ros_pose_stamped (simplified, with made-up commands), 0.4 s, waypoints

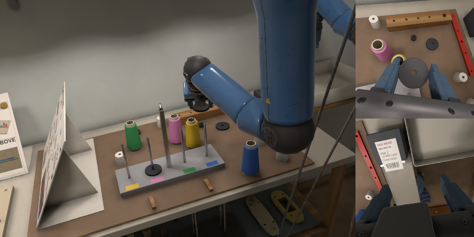R 578 -251 271, 0 0 -100, 0 -100 0, 94. L 464 222 201, 58 -22 -79, -35 -94 0, 54. Base. Camera -410 529 694, 84 -21 -51, -30 -95 -10
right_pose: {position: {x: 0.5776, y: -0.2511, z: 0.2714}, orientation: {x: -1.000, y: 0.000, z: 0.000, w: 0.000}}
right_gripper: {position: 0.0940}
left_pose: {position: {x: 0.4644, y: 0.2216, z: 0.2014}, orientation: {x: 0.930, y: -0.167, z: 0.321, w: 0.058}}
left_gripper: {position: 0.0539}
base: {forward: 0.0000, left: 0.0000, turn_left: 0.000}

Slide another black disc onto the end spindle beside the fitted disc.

left_pose: {position: {x: 0.4376, y: 0.3411, z: 0.2955}, orientation: {x: 0.941, y: -0.096, z: 0.324, w: 0.032}}
left_gripper: {position: 0.0439}
base: {forward: -0.0001, left: 0.0001, turn_left: 0.000}
